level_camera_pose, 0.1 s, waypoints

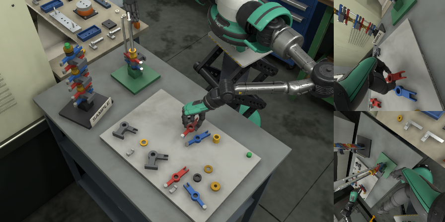R -140 832 1261, 51 17 -84, -42 90 -8, 96, tips 15 -12 123, 21 106 124, 4 106 125, -13 107 122, -28 104 102. L 83 1010 750, -10 95 -31, 94 -1 -35, 13, tips 15 -27 125, 15 -66 125, 7 -45 63, -10 -43 56, -22 -42 51. Base. Camera 1079, -1 77 63, 100 1 0
R465708565551517416458590492096t500500500i500500500m500500500r500500500l500500500 L521752437490595469594499465013t500500500i500500500m500500500r500500500l500500500 B500500500

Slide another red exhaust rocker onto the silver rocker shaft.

L516752442494594467598499480000t501487497i502512497
